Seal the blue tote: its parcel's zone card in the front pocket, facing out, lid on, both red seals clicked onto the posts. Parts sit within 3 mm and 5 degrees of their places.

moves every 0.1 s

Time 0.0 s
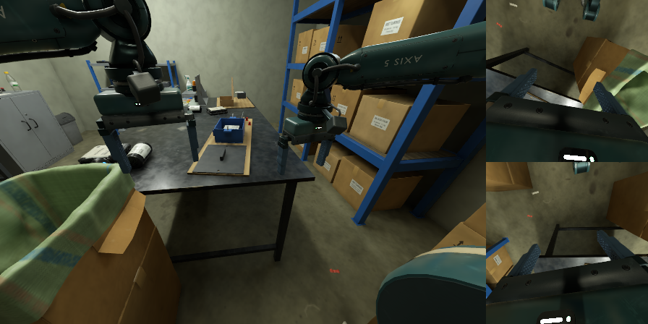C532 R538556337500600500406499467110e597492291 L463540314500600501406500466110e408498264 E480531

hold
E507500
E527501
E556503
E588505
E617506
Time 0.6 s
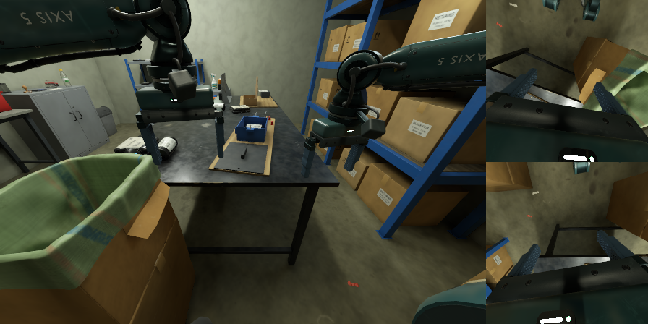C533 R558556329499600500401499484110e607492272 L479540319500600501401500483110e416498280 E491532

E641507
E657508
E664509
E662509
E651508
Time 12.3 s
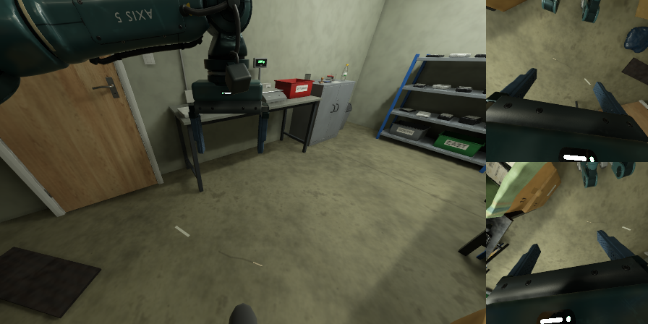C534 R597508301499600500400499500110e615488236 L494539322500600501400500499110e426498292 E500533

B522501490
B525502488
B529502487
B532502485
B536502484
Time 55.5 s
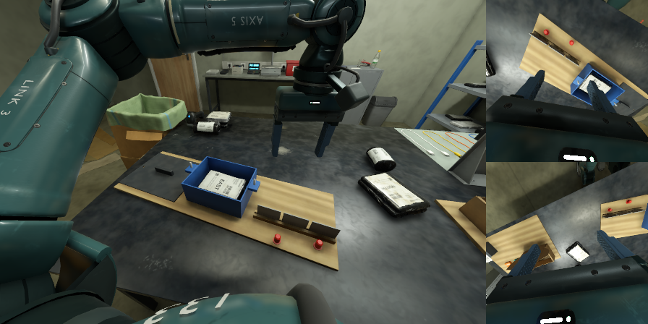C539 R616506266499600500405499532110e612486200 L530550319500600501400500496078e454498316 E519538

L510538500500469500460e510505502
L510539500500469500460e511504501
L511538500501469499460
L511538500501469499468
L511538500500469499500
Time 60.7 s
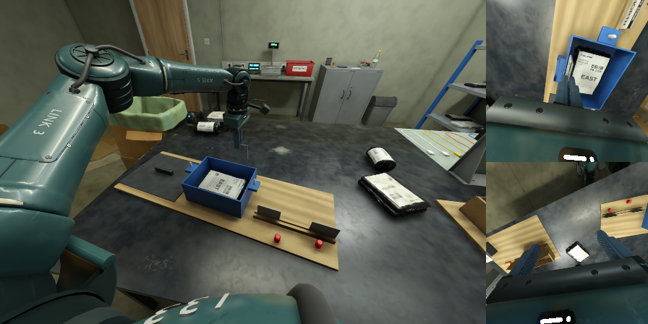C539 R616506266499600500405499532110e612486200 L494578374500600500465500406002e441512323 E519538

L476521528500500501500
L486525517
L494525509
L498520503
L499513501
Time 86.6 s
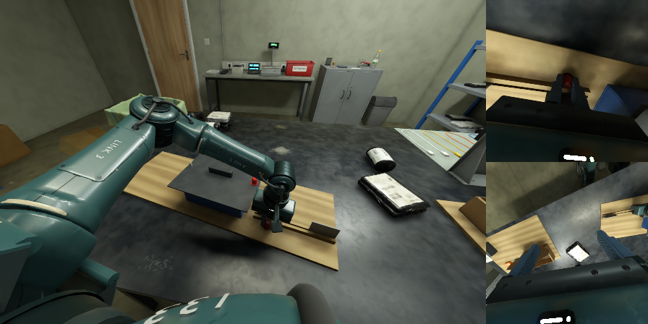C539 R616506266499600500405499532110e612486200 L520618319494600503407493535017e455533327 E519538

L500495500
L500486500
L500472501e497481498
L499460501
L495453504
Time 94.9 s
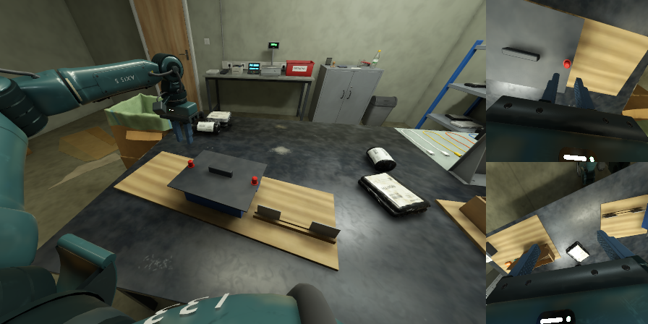C539 R616506266499600500405499532110e612486200 L452569368500600500406500535030e404520311 E519538

done
